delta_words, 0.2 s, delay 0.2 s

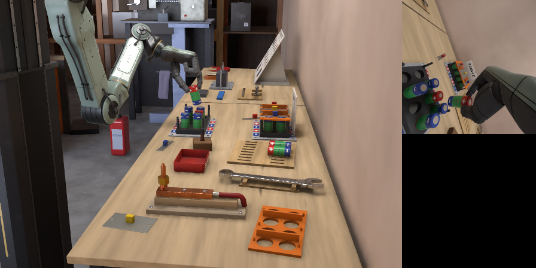R -28 341 1625, 34 84 -43, 93 -24 27, 14, tips 19 32 148, 21 76 150, 9 54 76, -13 52 67. Base. Camera 513, 0 31 95, 100 0 0

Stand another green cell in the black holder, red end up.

R left 24 down 10 away 34 tipnear 11 ccw 12 tipleft 9 close 14t503526492i504474491m500499501r500500500 B500500500
